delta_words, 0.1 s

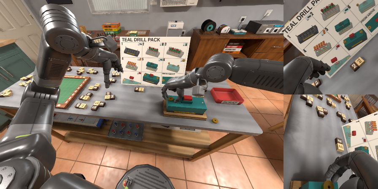R 129 357 302, 0 100 0, -81 0 59, 33, tips 16 23 125, 23 71 125, 6 70 125, -10 40 65, -21 39 59. L -130 247 341, 0 100 -1, -31 -1 -95, 96, tips 15 12 123, 21 -106 124, 4 -106 125, -13 -107 122, -28 -104 102. Base. Head 18 40. Camera 414, -3 73 68, 100 4 0

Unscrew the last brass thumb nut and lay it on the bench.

R up 1 cw 21 close 1t500500500i500500501m500500501r499501501l500500500 L right 0t500500500m500500500 B500500500
